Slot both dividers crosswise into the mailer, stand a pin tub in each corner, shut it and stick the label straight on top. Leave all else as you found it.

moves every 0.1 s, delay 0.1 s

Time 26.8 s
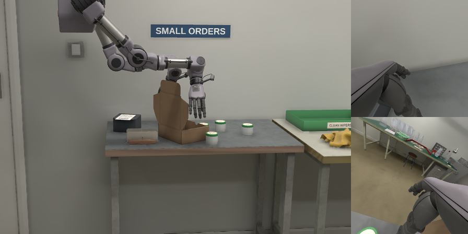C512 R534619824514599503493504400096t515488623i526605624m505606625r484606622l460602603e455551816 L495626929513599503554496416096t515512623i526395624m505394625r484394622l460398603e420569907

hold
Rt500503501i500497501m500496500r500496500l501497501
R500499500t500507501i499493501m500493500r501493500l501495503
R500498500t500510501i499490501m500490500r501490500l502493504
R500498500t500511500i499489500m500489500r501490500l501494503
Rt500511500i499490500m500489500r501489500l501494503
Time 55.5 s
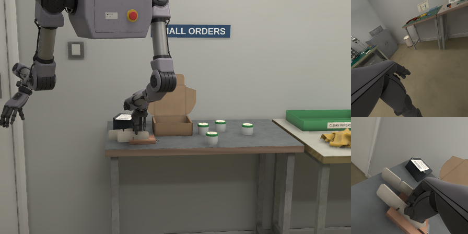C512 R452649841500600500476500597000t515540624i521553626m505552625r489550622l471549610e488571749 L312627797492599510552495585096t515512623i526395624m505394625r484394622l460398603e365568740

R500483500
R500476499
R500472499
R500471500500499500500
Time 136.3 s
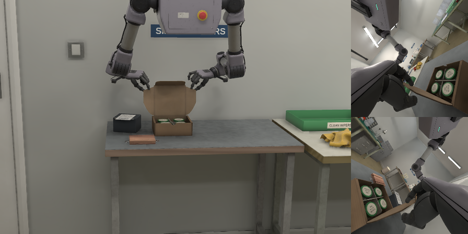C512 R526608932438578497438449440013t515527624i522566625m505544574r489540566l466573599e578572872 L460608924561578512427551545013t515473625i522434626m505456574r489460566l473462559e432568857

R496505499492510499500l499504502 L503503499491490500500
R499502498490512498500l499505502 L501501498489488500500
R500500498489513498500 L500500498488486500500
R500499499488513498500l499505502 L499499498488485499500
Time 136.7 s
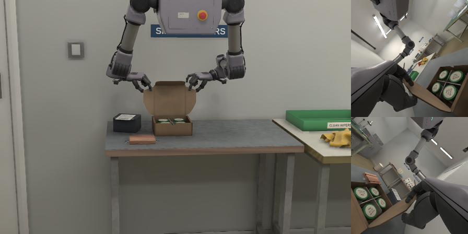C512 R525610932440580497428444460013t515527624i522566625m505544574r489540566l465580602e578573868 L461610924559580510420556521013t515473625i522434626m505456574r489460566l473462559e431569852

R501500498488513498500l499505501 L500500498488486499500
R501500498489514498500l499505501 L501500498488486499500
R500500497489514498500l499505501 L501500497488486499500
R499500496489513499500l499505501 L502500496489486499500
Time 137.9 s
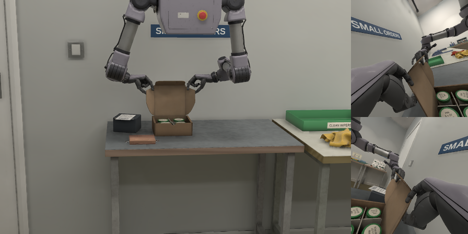C512 R524610927442581491422448536014t512526624i522566625m505544574r489540566l461598603e581574847 L464610920559581504434551444013t514473624i522434626m505456574r489460566l473462559e430570829

R494503495488514498500 L506503497488485500500t503499500i500502499
R495503496489514498500 L505503497488486500500t501494499i499508498m500500499r500500499l500500499
R495503496489514498500 L506504497488486499500t502489498i499514496m500500497r500500497l500500497
R495504496489513498500 L505504498489487500500t502482495i498520493
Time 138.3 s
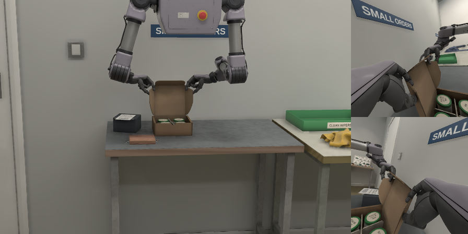C512 R522610926442581489431458559013t513528624i522567626m505544574r489540566l461598603e576574840 L466610919559581502449539423011t514471623i522434625m505456574r489460565l473462559e435571822

R497504497493508498500 L502504497496496500500t503482495i498521493m500500497r500500497
R499504497498502499500l499504499 L498505497504506501500t504487496i499516495m500500497r500500497l500500498
R501504498503494500500 L495505497509512501500t504495499i499510498m500500497l500500498
R503504499508489501500l499504499 L495504497510514501500t504499500i500506498m500500497r500500497l500500498
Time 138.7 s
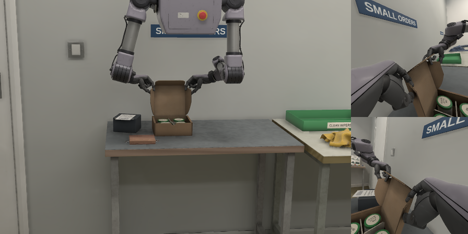C512 R521610925442580488436463567013t513528624i522568626m505544574r489540566l461600603e571574835 L467610919559581502450539422001t512463622i522438624m505456570r489460561l473462555e437571820

R504503500510486501500l499504498 L495503498511515501500t504502501i500504499m500500497r500499497l500499498
R504502500510485502500l499505498 L495503498511515500500t503504501i500503499m500500497l500499498
R504502501511486502500t501500500l499505498 L495502499511515500500t502505501i500501500r500499499
R503501501511486502500 L495501500512515501500t501505501i500501500m500500501r500500501l500500501
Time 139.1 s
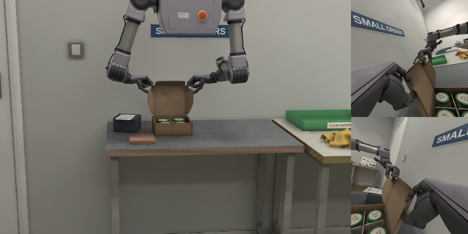C512 R523610925442581489424451544014t514527624i522568626m505544574r489540566l459607600e579574843 L465610919559581503433551445003t514465622i522437625m505456566r488459558l473461553e430570828

R502501502511486502500 L496501500512515501500t501505502m500500502r500500502l500500502
R502500502511486502500 L496500500512514501500t501505501i500500501m500500503r500500503l500500503
R504500501512487502500l499503498 L493499497513512502500t501504501m500500503r500500503
R506500499512488501500 L489499492514510504500m500500503r500501503l500501502
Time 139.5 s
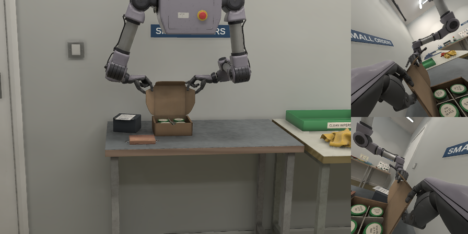C512 R524610926442581491419445521013t514527624i522567625m505544574r489540566l459607600e581574848 L463610919558581506424557468008t515469623i522436625m505456568r488459560l473461555e429570833

R514499493513495500500 L484498485515506505500l500501502
R522498487514503499500 L480498479516503506500t500502501i500498500m500500505r500501504l500501504
R527499481514507498500 L480500477517502507500
R527499482514509498500 L481500482517501507500r500500503
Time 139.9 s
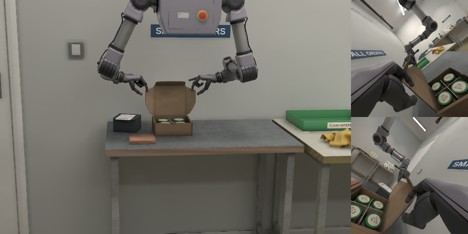C512 R531610923443582505418443506013t514527624i522566625m505544574r489540566l459610598e589572845 L455610912552583521417555488011t515472624i522436626m505456573r489460564l473462558e421566827

R522503490514511498500 L485504494517501507500
R514509500514511498500 L490509505517501507500
R508514509515511498500 L493512515517501507500
R503518514514510498500 L495514518516501507500
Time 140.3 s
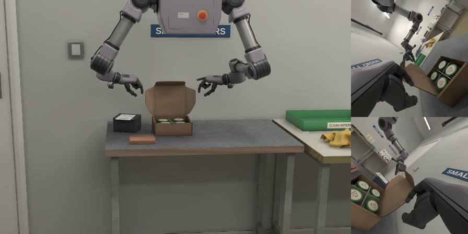C512 R540612921449580532417444507013t514527624i522566625m505544574r489540566l459610598e602566832 L449612912543580542412546503012t515473625i522435626m505456574r489460566l473462560e414561819

R501519516513510498500 L495513519516501507500
R500517515512510498500 L495512517515501507500
R500512510509507498500 L497509512511501505500
R501508506506504499500 L498506508507500503500
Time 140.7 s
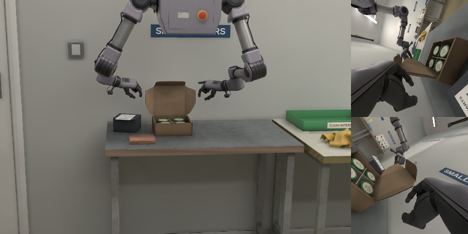C512 R541619928457573553417445509013t514527624i522566625m505544574r489540566l459610598e597567829 L447617920537572558408536514012t515473625i522435626m505456575r489460566l473462560e418564822

R500504503 L499503504503500502500
hold
R500500500
hold
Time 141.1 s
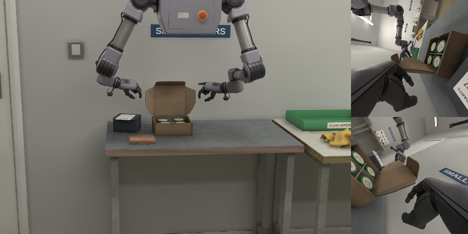C512 R541621930459571557417445508013t514527624i522566625m505544574r489540566l459610598e595568829 L446618922535571561407533516012t515473625i522434626m505456575r489460566l473462560e419565824

hold
hold
R494500499501500500500 L505500499501500500500
R489500497 L510500498
R486500492501500500500 L514500496501500500500
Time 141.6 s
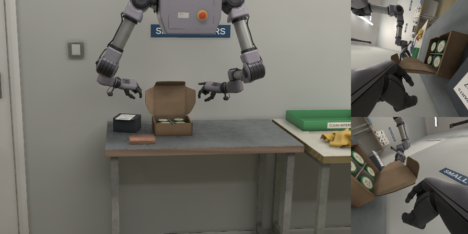C512 R540621930458571557417445508013t514527624i522566625m505544574r489540566l459610598e594568829 L447618922535570562407533516012t515473625i522435626m505456575r489460566l473462560e420565823

R485499488501500500500 L517499494
R485499485 L517499491
R484499486 L517499489
R483499488499500500500 L518499491
